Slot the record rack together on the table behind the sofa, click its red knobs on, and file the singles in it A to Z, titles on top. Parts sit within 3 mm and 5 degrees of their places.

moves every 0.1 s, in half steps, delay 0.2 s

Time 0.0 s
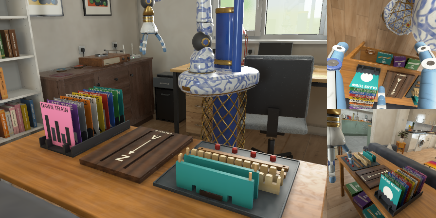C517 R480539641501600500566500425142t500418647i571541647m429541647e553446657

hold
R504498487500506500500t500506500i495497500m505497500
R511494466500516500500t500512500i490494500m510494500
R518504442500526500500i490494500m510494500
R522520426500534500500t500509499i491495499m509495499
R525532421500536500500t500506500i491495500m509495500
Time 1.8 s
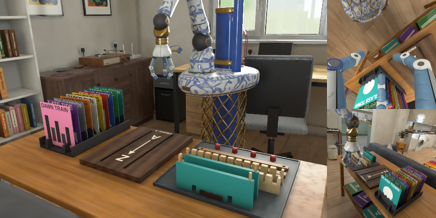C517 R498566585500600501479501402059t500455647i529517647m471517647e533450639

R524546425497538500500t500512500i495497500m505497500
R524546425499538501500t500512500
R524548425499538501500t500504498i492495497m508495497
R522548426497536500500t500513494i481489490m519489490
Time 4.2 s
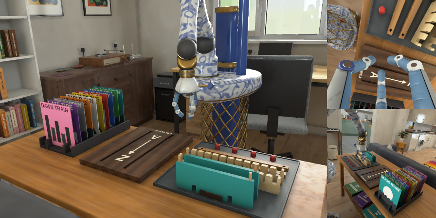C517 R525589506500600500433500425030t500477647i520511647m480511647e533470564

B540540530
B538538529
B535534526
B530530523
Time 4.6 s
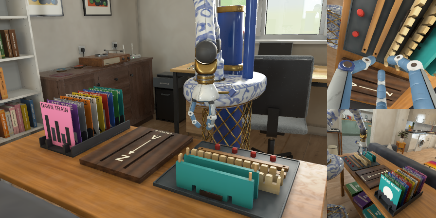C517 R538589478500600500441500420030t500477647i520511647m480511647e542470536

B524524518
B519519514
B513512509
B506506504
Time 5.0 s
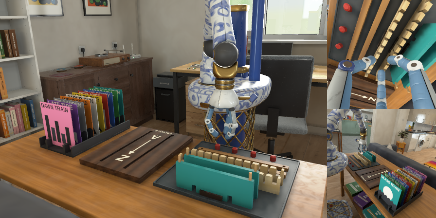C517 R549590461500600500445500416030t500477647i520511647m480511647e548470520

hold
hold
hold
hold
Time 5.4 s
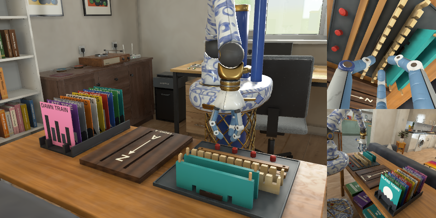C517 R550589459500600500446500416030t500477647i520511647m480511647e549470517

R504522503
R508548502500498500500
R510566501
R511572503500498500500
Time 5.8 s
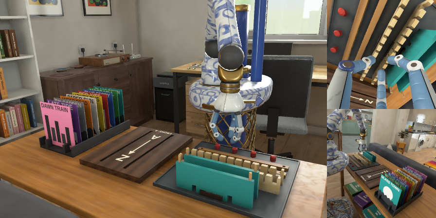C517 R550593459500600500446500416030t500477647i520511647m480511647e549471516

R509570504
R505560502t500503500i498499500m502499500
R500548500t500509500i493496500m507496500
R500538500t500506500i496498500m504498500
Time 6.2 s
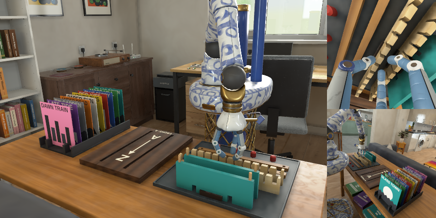C517 R553610460500600501447501415030t500477647i520511647m480511647e550481507

R500522500t500505498i493496497m507496497
Rt500509495i487493493m513493493
Rt500515492i482489489m518489489
Rt500514493
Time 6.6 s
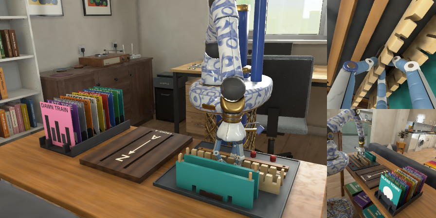C517 R553615460500600500447500415015t500483646i512508645m488508645e550485505

Rt500515492i491491494m509491494
Rt500516492i494492495m506492495
Ri494491496m506491496
hold
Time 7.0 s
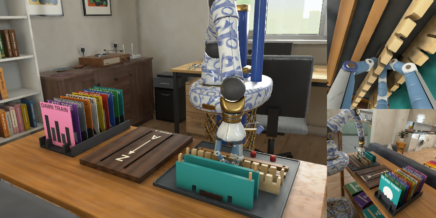C517 R553615460500600500447500415007t500484646i506507642m494507642e550485505

R500498500i495490495m505490495
R500496500
hold
Rt500515492i496489495m504489495
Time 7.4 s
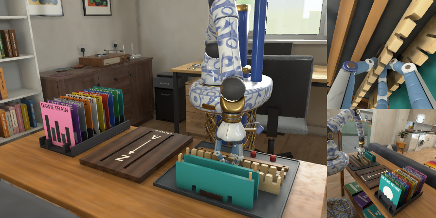C517 R553615460500600500447500415007t500484646i507506643m493506643e550485505

hold
hold
R500480500
R498458501500496500500t500516492i497489496m503489496
R485444510498486501500
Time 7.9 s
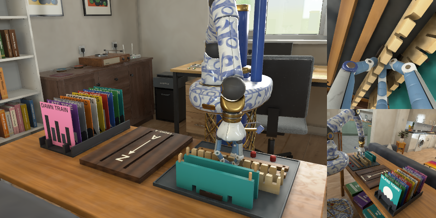C517 R553613459500600500447500415007t500483646i507506643m493506643e550483506

R469440519497476499500t500515493i490493493m510493493
R448446531499468498500
R434458541499464498500
R425470546497462499500
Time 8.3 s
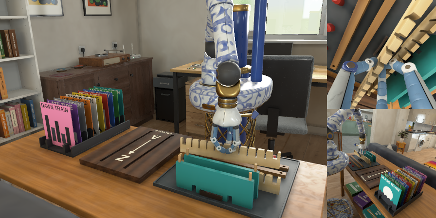C517 R546601463501600499462499408007t500484646i506506643m494506643e545474514

R423478547498464501500
R421484548500464500500
R421488548499464498500i491491493m509491493
R420492549497464499500
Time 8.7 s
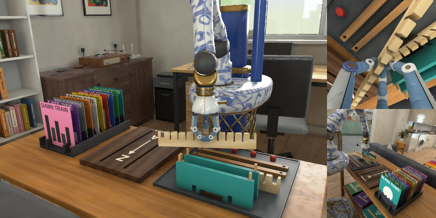C517 R529596473502600497489497401007t500484646i506507643m494507643e533468525

R422496550498464501500
R422498550498464501500
R421500548499464498500
R420502549499462498500
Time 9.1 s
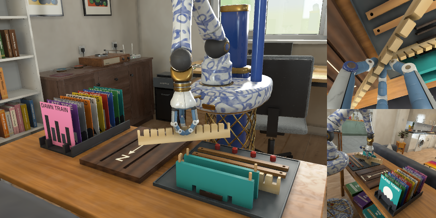C517 R512595484503600495517495402007t500484646i506507643m494507643e521467535

R421504548498462501500
R421508548498464501500
R421510548498464501500
R421512548497464499500
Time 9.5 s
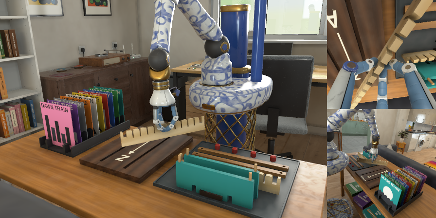C517 R497596493505600495541494409007t500484646i506507643m494507643e511469543

R421514548497464499500
R423518547498464501500
R425522546498464501500i492490493m508490493
R430526543498464501500
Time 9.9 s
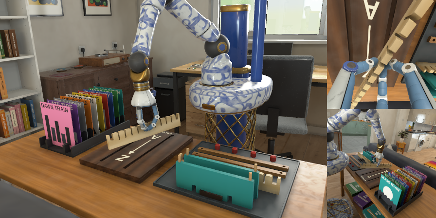C517 R477599505508600495567491426007t500484646i506507643m494507643e497476556

R437532539498466501500
R455532529498474501500
R469528519498482501500
R485514510
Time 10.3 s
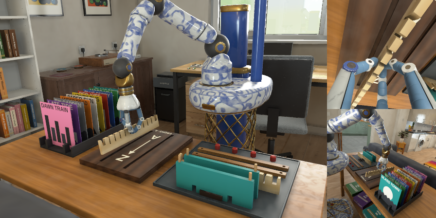C517 R464606513509599495583490444007t500484646i506506643m494506643e489485563

R496504502500498500500
hold
hold
R501506497
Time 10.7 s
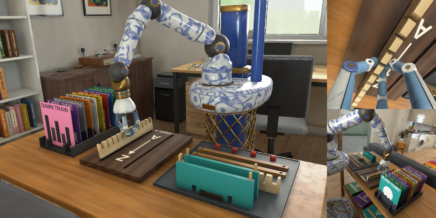C517 R462608514510599495585489448007t500484646i506506643m494506643e487487564

R502512495
R500512496
R500508500
R497504504
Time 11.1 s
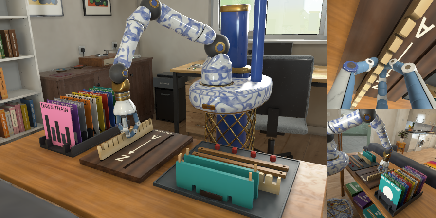C517 R462610513510599495585490448007t500484646i506506643m494506643e487489563

R495502503501500502500
R498504501504500507500
R504504495507500512500
R506502494509500516500
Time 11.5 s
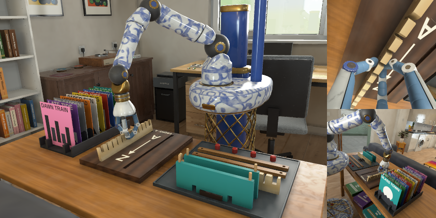C517 R461611514507600496585492448007t500483646i506506643m494506643e487489562

R507502492510500518500e522484456
R504502491508500511500i491492493m509492493e516492466
R501502493506500506500
R500504496502500504500
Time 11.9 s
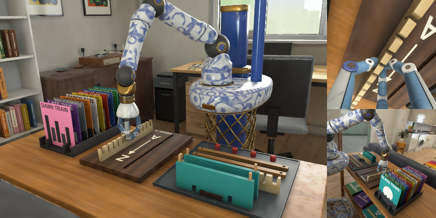C517 R462612513497600502585504447007t500483646i506506643m494506643e490486555

R501504497
R500506500
R500508500
hold
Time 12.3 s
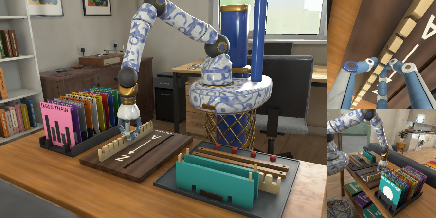C517 R462613512495600504585506447007t500484646i506506643m494506642e492485552

hold
Rt500511495i493494496m506494496
R500500500t500504499i498498499m502498499
R500498500t500499500i501500500m499500500
R500490500t500499500i501501500m499501500
R500464500t500498500i502501500m498501500
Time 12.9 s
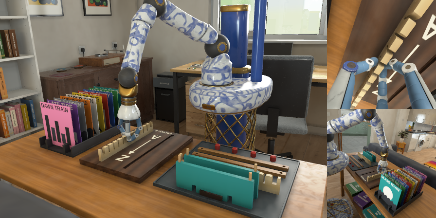C517 R462613512495600504585506447009t500483647i507507643m494507643e492485552

R504440498500502500500t500498499
R521442484500514500500t500495499i506502500m494502500
R538458470499526498500t500496500i508503502m491503502
R554472457499532498500i509503503m491503503
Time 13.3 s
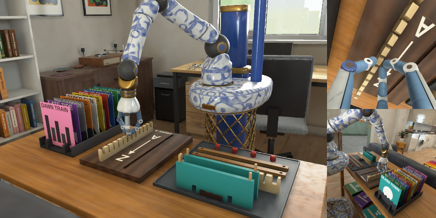C517 R464603511495600504582506444014t500480646i509508643m491508643e496479554

R563482449497534499500i507502503m493502503
R569490446497536499500m495501502
R570494448499536498500i503501501
R567496447499536498500
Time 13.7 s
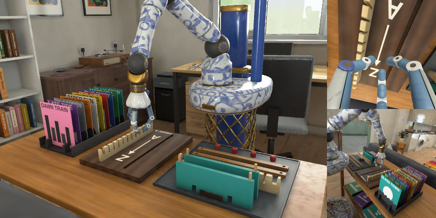C517 R478599501496600504565505424028t500477647i518511646m482511646e504474546

R569498446497536499500
R569498446497536499500
R567500447499536498500
R569502446499538498500
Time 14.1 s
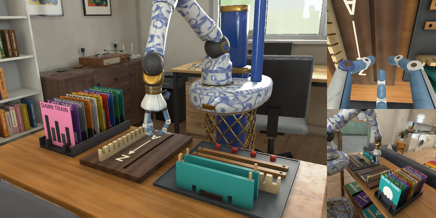C517 R491598491497600503545504411030t500476647i519512646m481511646e510473538

R570502448497536499500
R570502448497536499500
R567504447497536499500
R569506446497536499500
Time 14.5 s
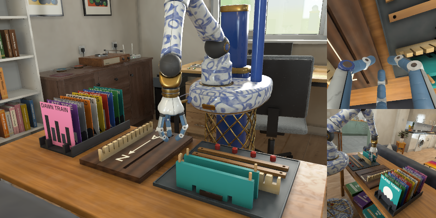C517 R508598478499600503515503401030t500477647i520512646m481511646e521473527

R569504446497536499500
R567506447497536499500
R567508447497536499500e535518465
R568508449497536499500
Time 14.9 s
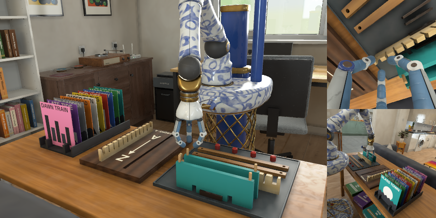C517 R523600466499600502487502401030t500477647i520512647m481511646e530476518

R568510449497536499500
R566512450497534499500
R559514454497532499500
R548514462497526499500
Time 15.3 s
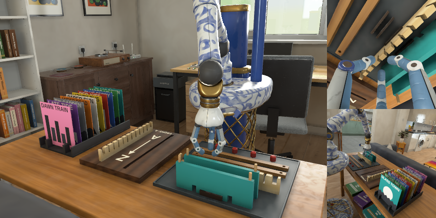C517 R536602456500600501464501407030t500477647i520512647m481511646e537479512

R534512475500518500500
R517506489500510500500
hold
hold
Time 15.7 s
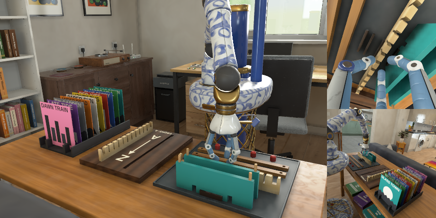C517 R546605449500600501448501415030t500477647i520512647m481511646e545484506

hold
R500500500
hold
R500502500
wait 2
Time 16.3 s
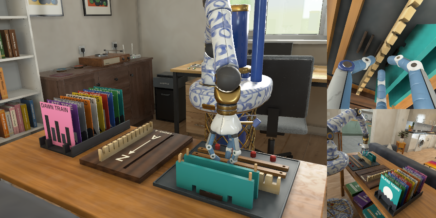C517 R546605449500600500447500415030t500477647i520512647m481511646e545484506

hold
R500526500
R500550500497500499500t500503500i498498500m502499500
R499548498t500509500i493496500m507496500
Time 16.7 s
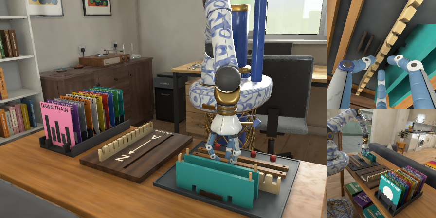C517 R546607449500600500447500415030t500477647i520512647m481511646e545486505

R500530500i494496500m506497500
R500514500t500505498i494496498m506497498
Rt500509495i488493493m512493493
Rt500514492i483489489m517489489
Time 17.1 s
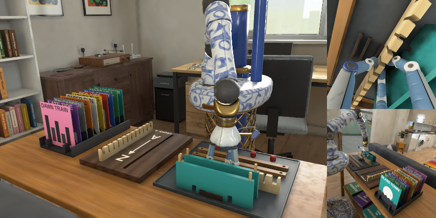C517 R546615448500600499447500415017t500483647i514509647m486509646e545490502

R501500502m515490491
Rt500515493i491491494m509491495
Rt500516492i494492495m506492496
R500496500i494491495m505491496
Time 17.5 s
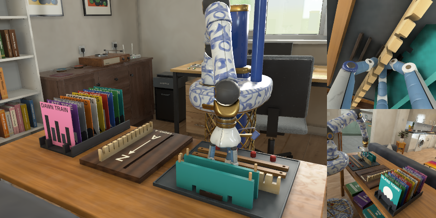C517 R546615449500600499447500415007t500484646i507507643m494507642e545490502

R500478500i494490495
R496460502500498500500
R481458515500492500500t500515492i495489495m505490495
R464462531500482500500
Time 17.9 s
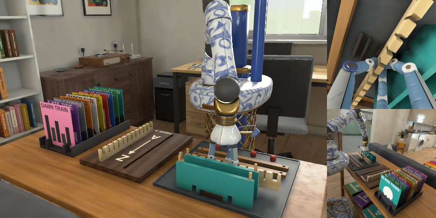C517 R546611449500600499448499415007t500484646i507507643m494507643e545488504

R455472538499472498500m504489495
R451484540497466499500
R450490541497464499500
R452494542498462501500i496489496m503489496
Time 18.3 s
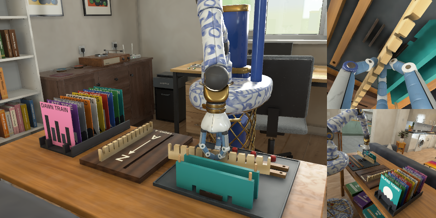C517 R537605456501600498465498406007t500484646i507506643m494506643e537480511

R451496543498462501500
R451496540499464498500
R450496541499464498500i497488496m502489496
R450498541497462499500t500515493i490492493m510492493
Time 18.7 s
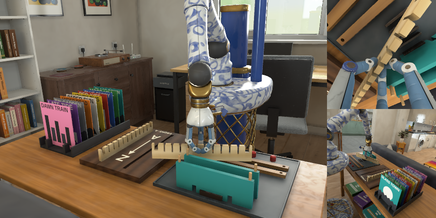C517 R527604464502600496490497401007t500483646i507506643m493506643e530478516

R452500542497462499500
R451502543500464500500
R450502541500464500500
R452502542497462499500
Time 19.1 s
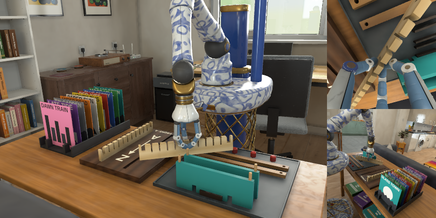C517 R515604474504600495522495403007t500483646i506506643m494506643e518476526

R451502543497462499500
R451504543497464499500
R450504541497464499500
R451504540497462499500
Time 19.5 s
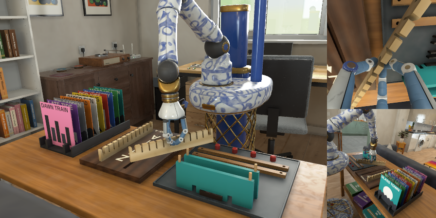C517 R504605484506600495548492413007t500483646i506506643m494506643e508477535

R451506540498462501500
R451508540498464501500
R453508539497464499500
R457510537497466499500
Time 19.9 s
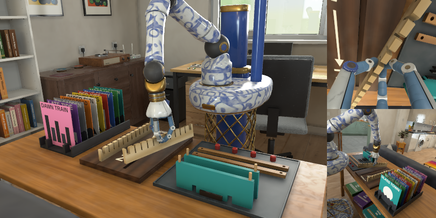C517 R493606492508600495571491430007t500483646i506506643m494506643e499479545

R466510530498474501500
R477508520500482500500
R489506508500490500500
R496502502
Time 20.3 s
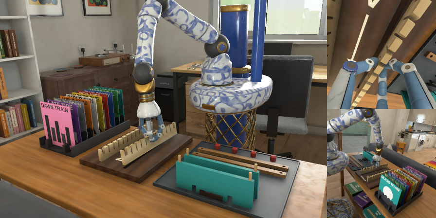C517 R486608499510599495584489446007t500483646i506506643m494506643e493483552

hold
hold
R501504502
R501508502502500499500
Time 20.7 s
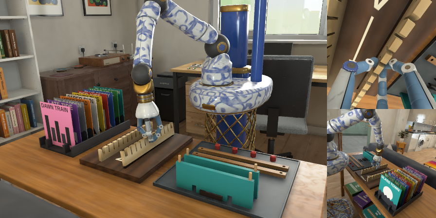C517 R485609499510599495585489448007t500483646i506506643m494506643e493483552

R500508500
R498508501
R496504502
R495502503
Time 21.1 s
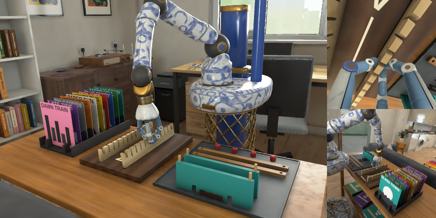C517 R485610499510599496585489448007t500483646i506506643m494506643e492484552

R498504501503500505500
R504504498507500512500
R508504493510500515500e528488455
R507502492511500517500e530490454
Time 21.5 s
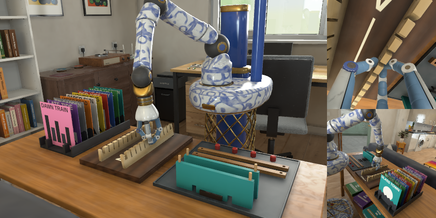C517 R485611499506600498585494448007t500484646i506507643m494507643e494484548

R502502492508500514500e525492463
R501502493504500507500
R500504496
hold
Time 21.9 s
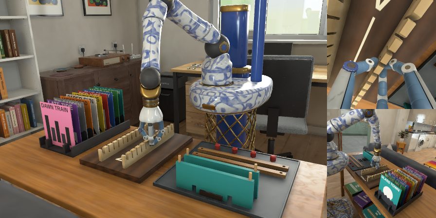C517 R486612498497600504585505448007t500484646i506506643m494507643e498482542

R500506500
R500508500
hold
hold
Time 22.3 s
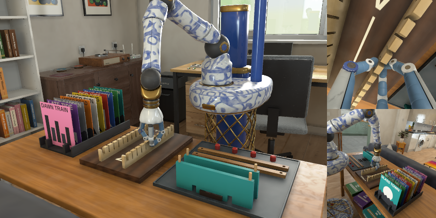C517 R486613498497600504585505447007t500484646i506506643m494507643e499483540

Rt500511495i493494495m507494495
R500500500t500504498i497498498m502498498
R500498500t500499500i501500500m499500500
R500492500t500499500i501500500m499500500
R500466500t500498500i502500500m498501500
R503440496500502500500t500498500i502501500m498501500
R511434487500512500500t500495500i507503501m494503501
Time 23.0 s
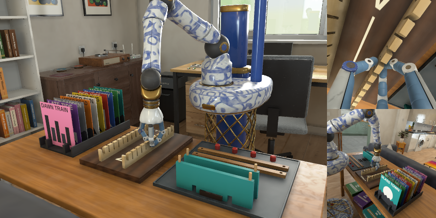C517 R486611498497600504585505448011t500482647i508508644m493508643e500481542

R521438475500524500500i509504502m491503502
R532442462500532500500t500498500i509503502m491503503
R539442456497536499500i506502502m493502502
R546446450497538499500i504501501m495501502
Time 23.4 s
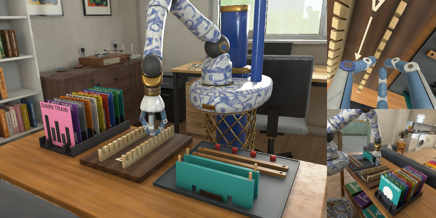C517 R489597494497600504578505437022t500477647i514510645m487510644e506473543

R546450447499538498500
R545454445499536498500
R547456445500536500500
R549460444500536500500
